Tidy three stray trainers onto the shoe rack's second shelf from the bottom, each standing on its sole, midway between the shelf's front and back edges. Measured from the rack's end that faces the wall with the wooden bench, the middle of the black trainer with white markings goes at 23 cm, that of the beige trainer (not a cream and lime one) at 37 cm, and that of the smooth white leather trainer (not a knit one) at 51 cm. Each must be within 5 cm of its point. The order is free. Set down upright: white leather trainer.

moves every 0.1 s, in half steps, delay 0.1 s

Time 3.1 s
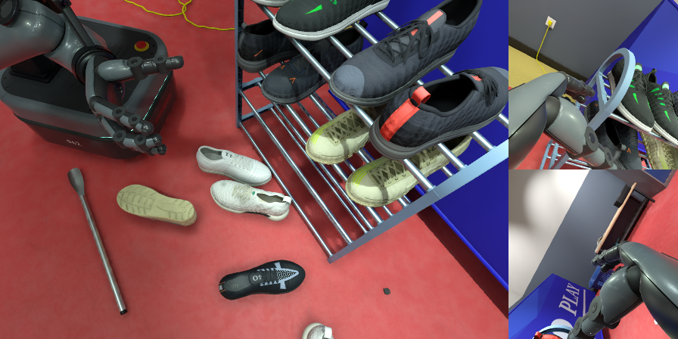C562 R470572317597483483483504402096t517487622i529606624m506607625r482607621e343602357 L471586421571535439435500424096t517513622i529394624m506393625r482393621e390606506

hold
R503504495497500500500t500504501i500496501m500495500r500495500
R507510483494500500500
R515520465489502499500i500496501m500495500r500495500
R523530448483502499500t500502501
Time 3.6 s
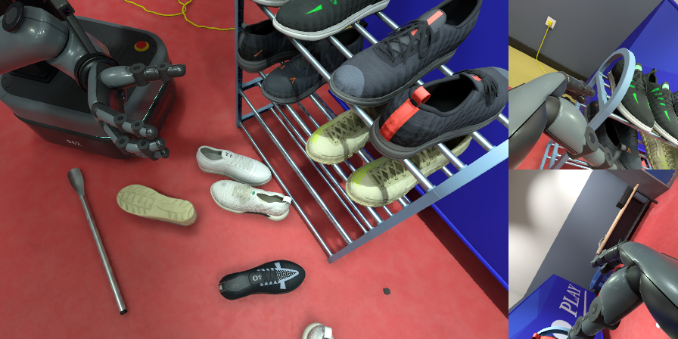C562 R471573314597482483483500402095t517491623i529602625m506603625r482602621e344602357 L471586421571535439435500424096t517513622i529394624m506393625r482393621e390606506

R531544435479500500500
R534556427476498503500
R539568426475494508500
R538576432478492514500
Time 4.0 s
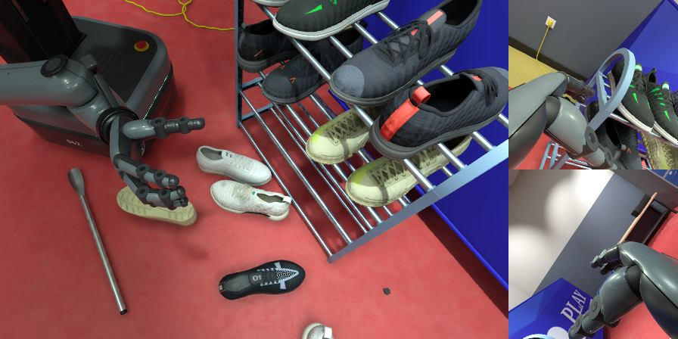C562 R479584299597481488484483403092t517492623i529601625m506601625r483601621e351604355 L471586421571535439435500424096t517513622i529394624m506393625r482393621e390606506

R534580438483490520500
R530586444487490525500
R527590449491490526500
R524594455494488529500
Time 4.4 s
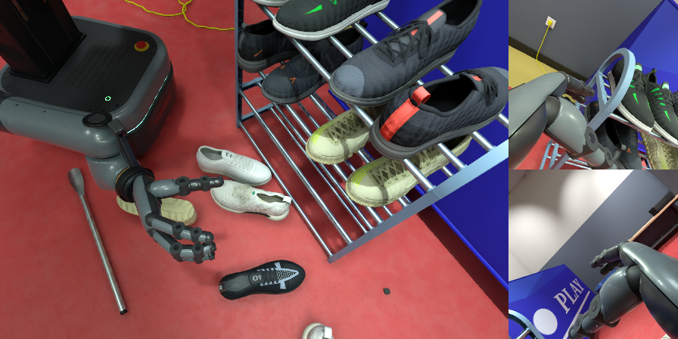C562 R486603287600496498496469405092t517492624i529601625m506601625r483601621e359603347 L471586421571535439435500424096t517513622i529394624m506393625r482393621e390606506

R517596459499490533500e522480459
R511598461502492533500e523484469
R506598465504492534500e525490477
R501600467508494536500e523484472
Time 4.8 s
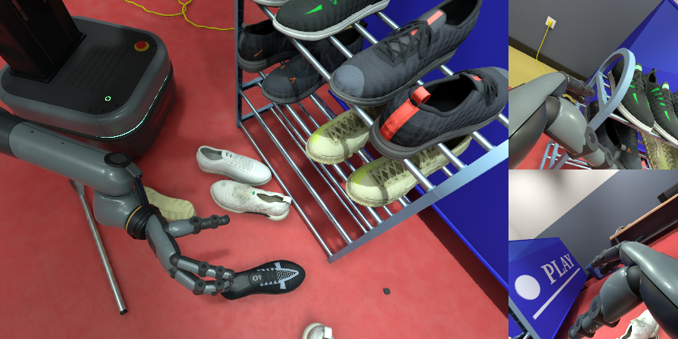C562 R490625278598519506512470405092t517492624i529601625m506601625r483601621e365599338 L471586421571535439435500424096t517513622i529394624m506393625r482393621e390606506

R495592473509496535500
R493578477508498530500
R491560478506498524500
R491540484503500516500
